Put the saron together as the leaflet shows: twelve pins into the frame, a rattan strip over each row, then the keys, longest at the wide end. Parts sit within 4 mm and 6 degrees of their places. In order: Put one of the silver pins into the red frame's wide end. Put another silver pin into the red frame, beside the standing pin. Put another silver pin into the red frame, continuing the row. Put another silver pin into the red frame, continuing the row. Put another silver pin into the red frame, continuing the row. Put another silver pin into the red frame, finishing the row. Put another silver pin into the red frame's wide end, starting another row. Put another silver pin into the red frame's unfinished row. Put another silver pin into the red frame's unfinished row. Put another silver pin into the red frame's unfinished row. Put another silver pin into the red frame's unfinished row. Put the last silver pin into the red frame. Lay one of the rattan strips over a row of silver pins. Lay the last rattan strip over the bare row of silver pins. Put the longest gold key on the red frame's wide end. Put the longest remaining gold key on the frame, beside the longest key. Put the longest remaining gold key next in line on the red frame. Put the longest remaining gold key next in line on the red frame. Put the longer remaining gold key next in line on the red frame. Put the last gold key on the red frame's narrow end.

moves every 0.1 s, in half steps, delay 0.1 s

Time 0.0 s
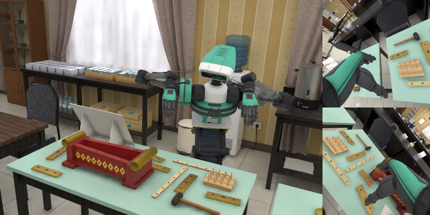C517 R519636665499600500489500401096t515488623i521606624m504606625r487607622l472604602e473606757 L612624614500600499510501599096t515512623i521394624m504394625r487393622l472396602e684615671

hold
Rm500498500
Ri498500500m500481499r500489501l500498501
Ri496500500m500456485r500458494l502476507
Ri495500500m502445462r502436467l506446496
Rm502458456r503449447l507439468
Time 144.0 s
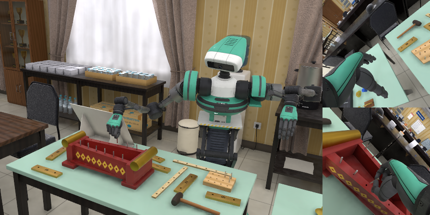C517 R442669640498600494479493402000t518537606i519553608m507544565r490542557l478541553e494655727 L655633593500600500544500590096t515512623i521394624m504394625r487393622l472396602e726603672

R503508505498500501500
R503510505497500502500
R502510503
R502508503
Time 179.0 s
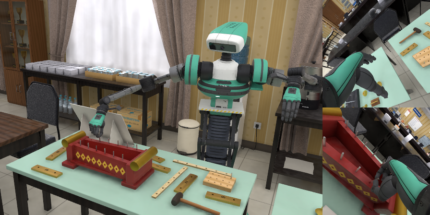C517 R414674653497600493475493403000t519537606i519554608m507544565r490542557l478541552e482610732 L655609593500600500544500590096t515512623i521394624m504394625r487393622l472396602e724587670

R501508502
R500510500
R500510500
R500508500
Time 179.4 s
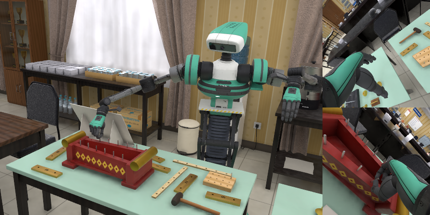C517 R414676653497600493475493403000t519537606i519554608m507544565r490542557l478541552e482611732 L655609593500600500544500590096t515512623i521394624m504394625r487393622l472396602e724587670

R500508500t500504498
R500506500
R500504500
R500502500
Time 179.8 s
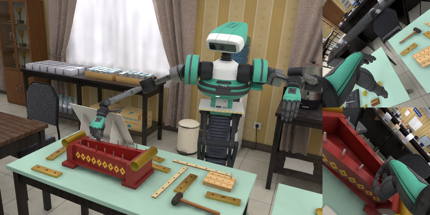C517 R415678653497600493475493403000t518537606i519554608m507544565r490542557l478541552e482612731 L655609593500600500544500590096t515512623i521394624m504394625r487393622l472396602e724587670

R500502500
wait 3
Rt500502499i500498499
Rt501500500i500499500
Rt500499500i500501500
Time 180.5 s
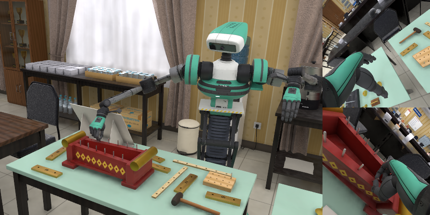C517 R415678653497600493475493403000t518537606i519554608m507544565r490542557l478541552e483612731 L655609593500600500544500590096t515512623i521394624m504394625r487393622l472396602e724587670

R500496500t500498500i500502500
R500482500t500498500i500503500e496484509
R503466501t500497500i500503500e493474519
R523458495500498500500t500495500i499507499m500499503r500499502l500499502
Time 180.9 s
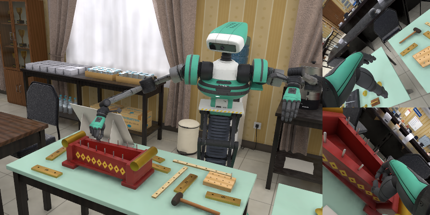C517 R415677653497600493475493403000t518535607i519556609m507544565r490542557l478541552e482611732 L655609593500600500544500590096t515512623i521394624m504394625r487393622l472396602e724587670

R550462489500494500500t499497500m500500506r500499504l500500503
R576474482500492500500m500499507l500498505
R597490477500490500500m500500506l500500503
R604500474501488497500m500500502r500498503
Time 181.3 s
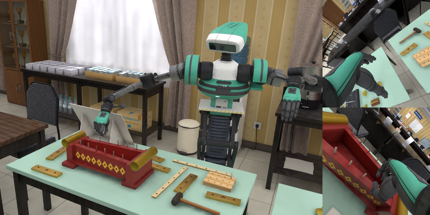C517 R424669650496600493479492403007t518531606i518563608m507544570r490541560l478541555e482606740 L655609593500600500544500590096t515512623i521394624m504394625r487393622l472396602e724587670

R606500473501486497500m500500502r500498503l500500502
R606500473500486500500r500499503e507494522
R606498473500488500500r500501503l501499503
R605498471501488497500l501499502
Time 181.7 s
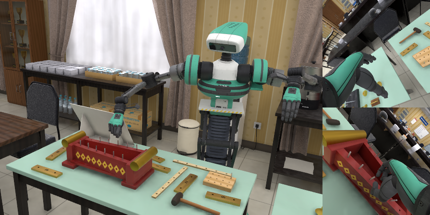C517 R447670644497600493488493401007t517531606i518563608m507543574r490539564l478540558e484607746 L655609593500600500544500590096t515512623i521394624m504394625r487393622l472396602e724587670

R605498471501486497500
R606500473499486498500
R606500473500488500500e491490486
R606500473502488499500
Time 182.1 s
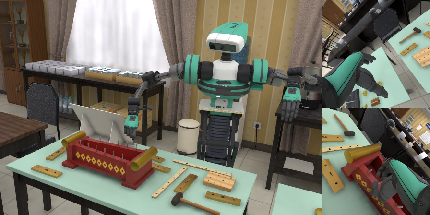C517 R469670638498600493497493400007t517531606i518563608m507543574r490540566l479539560e484606747 L655609593500600500544500590096t515512623i521394624m504394625r487393622l472396602e724587670

R606500473501486497500
R607500470499486498500
R607502470499488498500
R606506473499488498500
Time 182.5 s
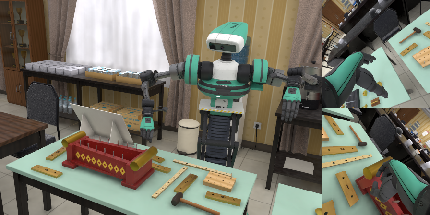C517 R492670632499600494507494400007t517531606i518563608m507543574r490540566l479539560e481603741 L655609593500600500544500590096t515512623i521394624m504394625r487393622l472396602e724587670

R604510474500488500500
R605512471500488500500
R605516471499486498500
R605520471499486498500
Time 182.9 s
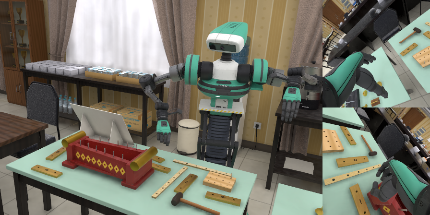C517 R514672626499600494515494401007t517531606i518563608m507543574r490540566l479539560e483612732 L655609593500600500544500590096t515512623i521394624m504394625r487393622l472396602e724587670

R603522472499488498500
R602522471500488500500
R601522472500486500500
R603522472500486500500
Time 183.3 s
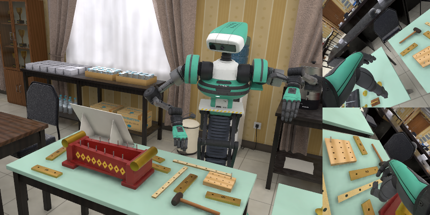C517 R536677620500600495524495403007t517531606i518563608m507543574r490540566l479539560e493629722 L655609593500600500544500590096t515512623i521394624m504394625r487393622l472396602e724587670

R602524474500488500500
R602524473499488498500
R602524474499488498500
R602522473500488500500
